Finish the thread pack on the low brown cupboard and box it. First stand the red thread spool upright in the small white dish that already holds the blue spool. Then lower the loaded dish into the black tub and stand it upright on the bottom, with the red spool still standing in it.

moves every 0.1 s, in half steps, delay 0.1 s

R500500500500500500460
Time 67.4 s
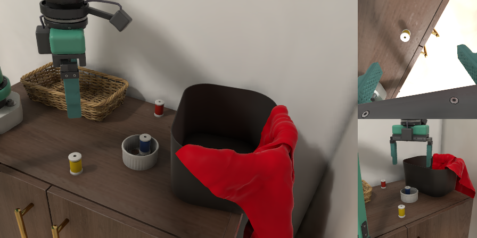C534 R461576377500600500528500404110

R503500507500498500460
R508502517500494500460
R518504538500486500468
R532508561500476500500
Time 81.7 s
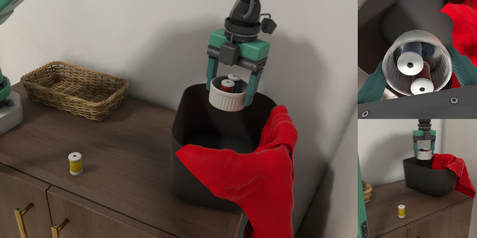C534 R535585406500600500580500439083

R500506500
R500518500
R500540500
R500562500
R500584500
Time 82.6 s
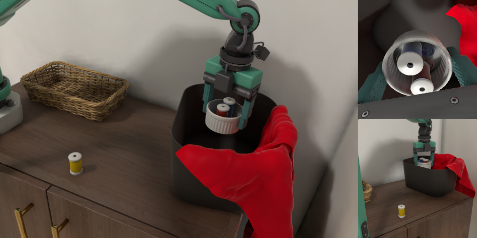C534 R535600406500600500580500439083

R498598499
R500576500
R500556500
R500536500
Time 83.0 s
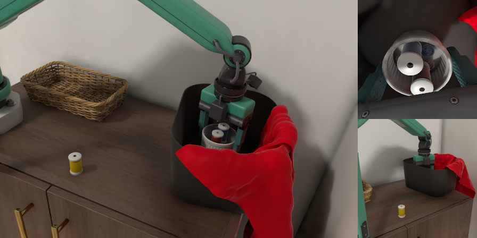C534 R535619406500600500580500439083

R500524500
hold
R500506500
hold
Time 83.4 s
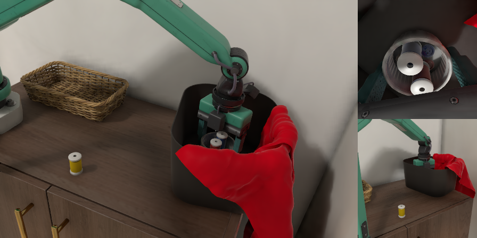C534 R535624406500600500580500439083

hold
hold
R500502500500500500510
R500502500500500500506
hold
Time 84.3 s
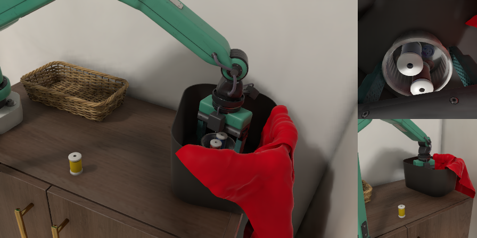C534 R535624406500600500580500439089

R500446500
R500422500
R500398500
R500382500
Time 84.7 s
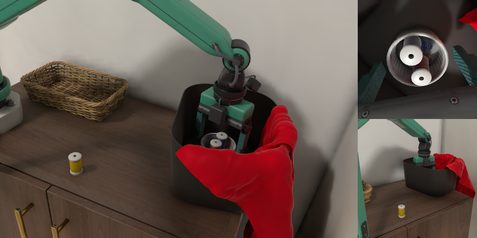C534 R535617406500600500580500439099

R500372500
R500376500
R499388502
R499410502
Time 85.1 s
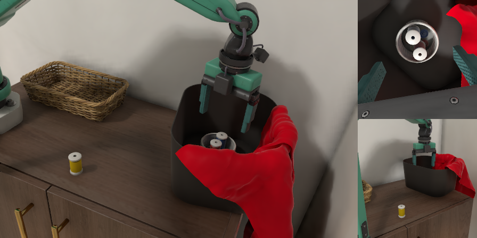C534 R535601406500600500580500439099

R500436500
R500460500
hold
hold
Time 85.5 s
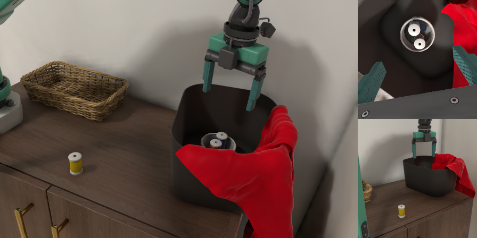C534 R535587406500600500580500439099

hold
hold
hold
hold
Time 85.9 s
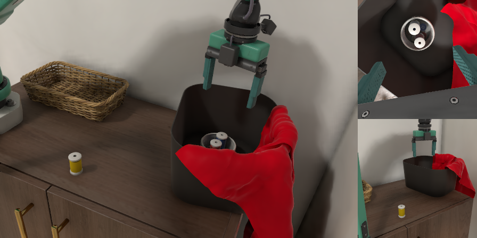C534 R535585406500600500580500439099

hold
hold
hold
hold
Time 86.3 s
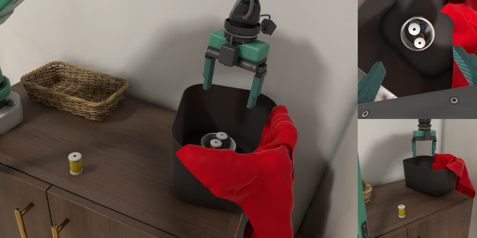C534 R535585406500600500580500439099

hold
hold
hold
hold
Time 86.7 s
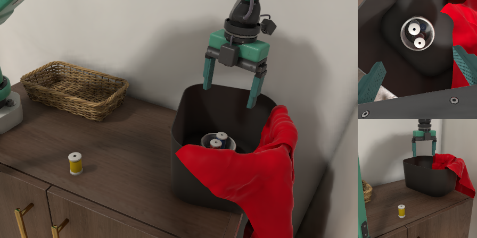C534 R535585406500600500580500439099

done
